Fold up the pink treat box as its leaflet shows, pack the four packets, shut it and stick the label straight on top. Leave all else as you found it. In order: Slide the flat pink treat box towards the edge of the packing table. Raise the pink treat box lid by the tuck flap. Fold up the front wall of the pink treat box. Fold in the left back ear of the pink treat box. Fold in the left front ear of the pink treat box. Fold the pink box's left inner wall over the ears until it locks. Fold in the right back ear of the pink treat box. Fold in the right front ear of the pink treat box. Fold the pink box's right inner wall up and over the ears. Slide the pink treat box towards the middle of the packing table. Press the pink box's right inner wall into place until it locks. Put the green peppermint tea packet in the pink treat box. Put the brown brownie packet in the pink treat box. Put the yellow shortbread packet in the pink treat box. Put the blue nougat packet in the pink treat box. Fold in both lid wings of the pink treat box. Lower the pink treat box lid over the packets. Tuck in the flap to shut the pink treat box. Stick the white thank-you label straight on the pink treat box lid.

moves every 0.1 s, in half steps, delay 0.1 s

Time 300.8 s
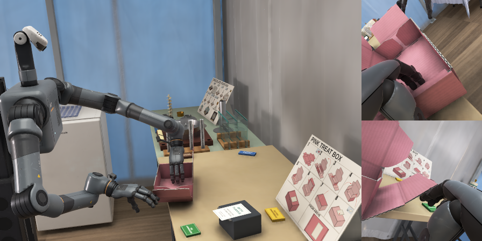C516 R456686602559581501574447459096t517489622i529602625m506605624r482605621e375643531 L484692675501600505499495600071t517496624i528410625m506407625r484410621e408612723

R527460547522480504500
R539470544519476507500i501506498
R547478541515478506500 Lm500507501
R550486538511486504500
R537494539504504500500
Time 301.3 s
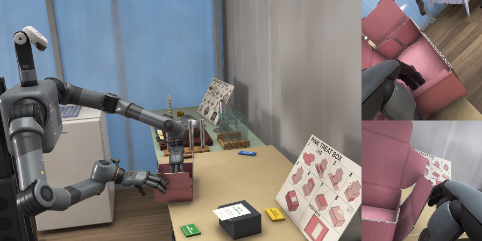C516 R465677614553580527583457464096t517489622i529607623m506605624r482605621e381640529 L484692675501600505499495600071t517496624i528410625m506407624r484410621e408612723

R519498541498522493500e522542566
R520498548494522493500i500499500e530540575 Lm500506502
R532496552491510495500
R528498540492490499500i500499500
R516500525495474502500
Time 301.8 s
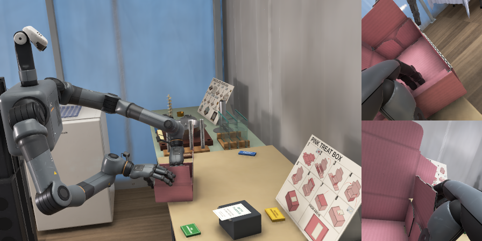C516 R472675626559579519577453457096t516488622i529606623m506605624r482605621e389648544 L484692675501600505499495600071t517496624i528410625m506407624r484410621e408612723

R513500516496466505500t501501501i500499501
R513500516495464509500i500498501
R513502516493466514500t501502501e527464467 Lm500504502
R513506516492468516500i500497501
R511508511492470516500 Lm500503502
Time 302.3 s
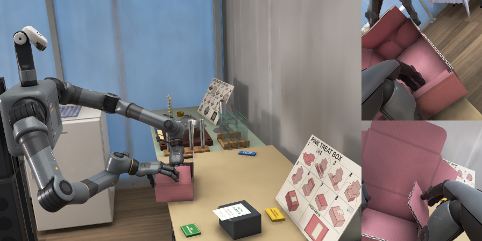C516 R474675630543585531590459488096t517488622i529605624m506605624r482605621e396639536 L484692676501600506499494600070t517496624i528410625m506409625r484410621e408612723

R509508503489472511500
R509510499489474507500 Lm500502502
R505510498490478505500t500502500 Li500501501
R505508498495486502500i500497500
R504506500497494501500t499503501 Li500501500m500501502
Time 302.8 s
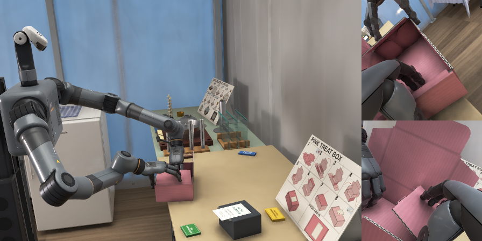C516 R475677630532590531593464509096t518488622i529605624m506605624r482605621e399633532 L484692676501600506499494600070t517496624i528410625m506409625r484410621e408612723

R504506501 L494526511m500501501
Ri500497501m500500501
Ri499495502
Rt499503500i499493502
R503510503492500499500i499491502 Lm500501502
